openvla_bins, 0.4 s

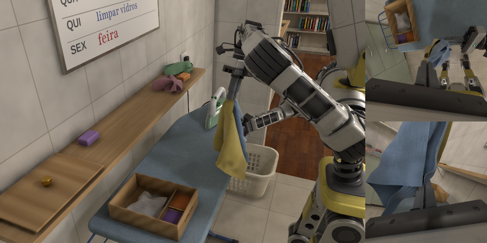R 146 79 1131, -57 26 -78, -60 -78 17, 2. L 160 -83 984, -24 93 27, 70 -3 71, 2. Base. Camera 1653, -2 -87 -50

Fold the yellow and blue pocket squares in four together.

134 121 134 141 136 108 7 129 132 128 127 143 136 8 128 128 128
